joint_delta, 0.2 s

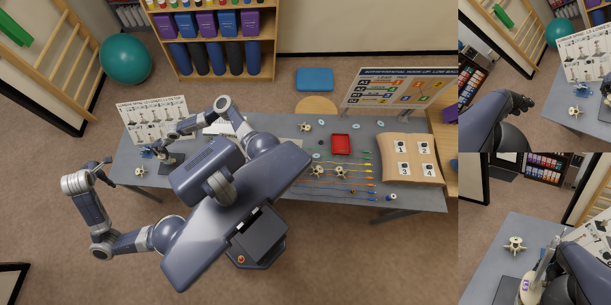R joints 9 80 -108 58 98 -27 23, 589 92 157, -18 33 -93, 87 49 0, 31, tips 16 14 124, 15 76 125, 6 44 63, -10 42 56, -22 42 51. L joints 49 83 -34 100 62 -116 27, 481 292 484, 0 0 -100, -100 0 0, 96, tips 15 12 123, 21 -106 124, 4 -106 125, -13 -107 122, -28 -104 102. Torso joints 638. Base. Camera -149 33 1305, 38 -18 -91, -67 -73 -14

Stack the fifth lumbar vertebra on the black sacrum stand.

R491466498471499519475485t500520497i502482496m500500500r500499500l501499501 B500500500
